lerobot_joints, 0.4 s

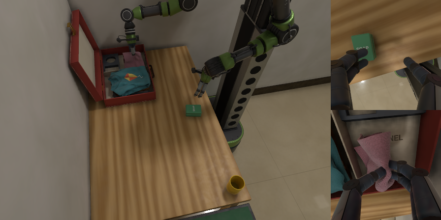R joints 5 14 69 34 -87 82, 543 -214 99, 0 -10 -99, 0 -99 10, 0, tips 0 -7 141, 12 10 145, -12 10 145. L joints 11 -38 117 34 -93 45, 231 178 115, 25 -2 -97, -43 -90 -9, 70, tips 0 44 146, 12 -43 147, -12 -43 147. Torso joints 777. Base. Camera 591 953 1050, -13 -58 -80, -98 21 1
{"right_j1.pos": 5.0, "right_j2.pos": 14.1, "right_j3.pos": 69.5, "right_j4.pos": 34.1, "right_j5.pos": -87.4, "right_j6.pos": 82.3, "right_grip.pos": 0, "right_thumb_x.pos": 0.0, "right_thumb_y.pos": -7.0, "right_thumb_z.pos": 141.3, "right_index_x.pos": 11.5, "right_index_y.pos": 10.0, "right_index_z.pos": 145.2, "right_middle_x.pos": -11.5, "right_middle_y.pos": 10.4, "right_middle_z.pos": 144.8, "left_j1.pos": 11.2, "left_j2.pos": -38.0, "left_j3.pos": 117.0, "left_j4.pos": 34.3, "left_j5.pos": -92.6, "left_j6.pos": 45.0, "left_grip.pos": 55, "left_thumb_x.pos": 0.0, "left_thumb_y.pos": 44.2, "left_thumb_z.pos": 145.7, "left_index_x.pos": 11.5, "left_index_y.pos": -42.6, "left_index_z.pos": 146.7, "left_middle_x.pos": -11.5, "left_middle_y.pos": -42.7, "left_middle_z.pos": 146.6, "t1.pos": 777.2, "forward.pos": 0.0, "left.pos": 0.0, "turn_left.pos": 0.0}

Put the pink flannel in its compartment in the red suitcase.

{"right_j1.pos": 5.6, "right_j2.pos": 14.6, "right_j3.pos": 67.0, "right_j4.pos": 31.7, "right_j5.pos": -85.9, "right_j6.pos": 81.0, "right_grip.pos": 0, "right_thumb_x.pos": 0.0, "right_thumb_y.pos": 14.3, "right_thumb_z.pos": 128.9, "right_index_x.pos": 11.5, "right_index_y.pos": -9.6, "right_index_z.pos": 134.6, "right_middle_x.pos": -11.5, "right_middle_y.pos": -9.7, "right_middle_z.pos": 134.9, "left_j1.pos": 11.2, "left_j2.pos": -38.0, "left_j3.pos": 117.1, "left_j4.pos": 34.2, "left_j5.pos": -92.6, "left_j6.pos": 45.0, "left_grip.pos": 55, "left_thumb_x.pos": 0.0, "left_thumb_y.pos": 44.4, "left_thumb_z.pos": 145.8, "left_index_x.pos": 11.5, "left_index_y.pos": -42.3, "left_index_z.pos": 146.7, "left_middle_x.pos": -11.5, "left_middle_y.pos": -43.0, "left_middle_z.pos": 146.6, "t1.pos": 777.2, "forward.pos": 0.0, "left.pos": -0.2, "turn_left.pos": 0.0}
